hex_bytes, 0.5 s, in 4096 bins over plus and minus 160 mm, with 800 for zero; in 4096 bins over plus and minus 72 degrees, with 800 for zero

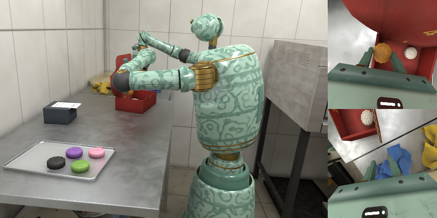R -135 278 1674, -6 98 -20, -95 0 30, 35. L -169 332 1367, -44 89 13, 31 1 95, 51. Base. Camera 445, 2 30 95, 100 -5 0

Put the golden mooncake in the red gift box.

800800800800800800ADB7429C4BF78008008008EE800800800
